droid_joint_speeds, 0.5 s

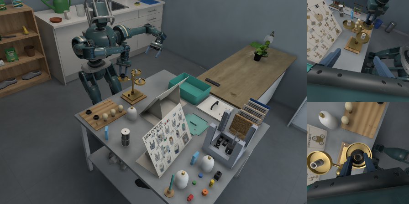R joints 110 21 -101 109 99 -94 -34, 396 -74 245, 11 -23 -97, -87 -50 2, 34. L joints 65 86 -58 111 -41 68 -62, 394 263 309, 14 -81 -57, -99 -17 0, 99. Torso joints 366. Base. Camera 1527 -1063 1193, -48 61 -63, 74 67 8

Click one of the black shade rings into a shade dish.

[-0.03, -0.01, -0.08, 0.02, -0.05, 0.09, 0.03, 1.00, 0.00, 0.00, 0.00, 0.00, 0.00, 0.00, 0.00, 0.10, 0.000, 0.000, 0.000, 0.000]
